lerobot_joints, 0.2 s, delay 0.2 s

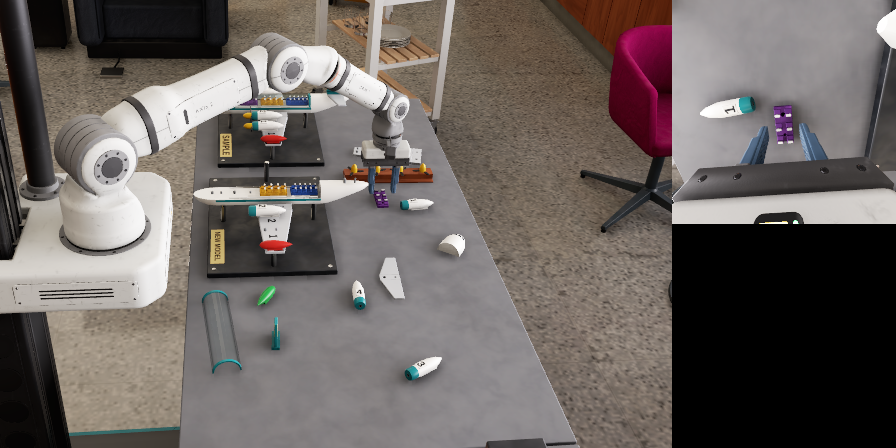R joints -33 73 51 0 55 -57, 662 395 40, 0 0 -100, -100 0 0, 44. Torso joints 592. Base. Camera 288 -1293 1073, 13 82 -55, 99 -12 5
{"j1.pos": -33.3, "j2.pos": 73.2, "j3.pos": 51.4, "j4.pos": 0.0, "j5.pos": 55.4, "j6.pos": -56.9, "grip.pos": 40, "t1.pos": 592.4, "forward.pos": 0.0, "left.pos": 0.0, "turn_left.pos": 0.0}

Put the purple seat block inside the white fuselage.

{"j1.pos": -33.3, "j2.pos": 75.8, "j3.pos": 49.3, "j4.pos": 0.0, "j5.pos": 54.8, "j6.pos": -56.9, "grip.pos": 3, "t1.pos": 592.4, "forward.pos": 0.0, "left.pos": 0.0, "turn_left.pos": 0.0}
